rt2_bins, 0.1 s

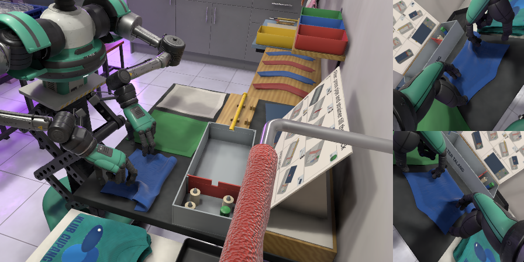R 452 -307 46, -1 0 -100, 85 52 -1, 55, tips 15 12 125, 24 82 125, 7 82 125, -9 40 66, -21 39 60. L 424 -148 47, -1 0 -100, -96 29 1, 55, tips 15 -12 125, 23 -82 125, 6 -82 125, -10 -40 66, -21 -39 59. Base. Camera 909 -796 664, -33 75 -57, 90 43 4

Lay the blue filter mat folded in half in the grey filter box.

0 128 129 125 128 128 123 108 128 128 128 128 128 128 128 128 128 128 128 128 128 128 128 129 130 125 128 128 134 108 128 128 128 128 128 128 128 128 128 128 128 128 128 128 128 128 128 128
